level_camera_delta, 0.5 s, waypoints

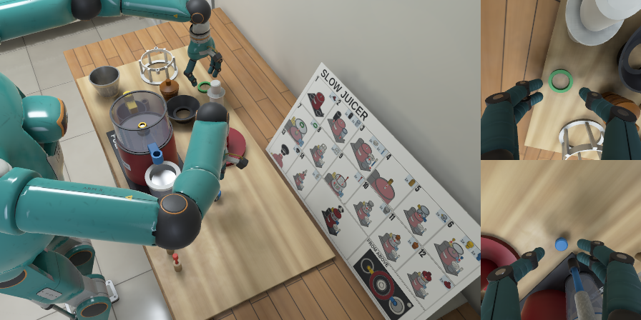R -66 942 685, -1 100 -3, -32 -3 -95, 50, tips 0 -34 145, 12 33 146, -12 33 146. L -120 950 1111, 0 100 1, -74 1 -67, 56, tips 0 37 145, 12 -36 146, -12 -36 146. Base. Camera 1007, 0 78 63, 100 0 0

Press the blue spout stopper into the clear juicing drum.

R501526500500500500484t500510500i500493500m500493500 L500500500500500500501t500499499i500499500m500500500 B500500500
